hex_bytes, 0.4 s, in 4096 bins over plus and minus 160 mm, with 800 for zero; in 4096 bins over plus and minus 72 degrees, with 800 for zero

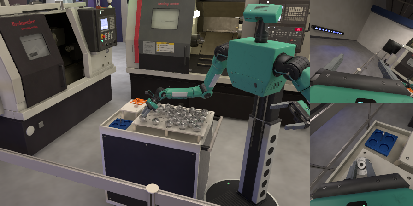R -87 850 1802, -65 72 -25, -36 0 93, 26. L 509 473 982, -99 7 -13, -15 -31 94, 110. Base. Camera 973, 0 39 92, 100 0 0

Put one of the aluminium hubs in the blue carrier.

B058F77837BE7FB848FFF8017FF7FA800800800000800800800
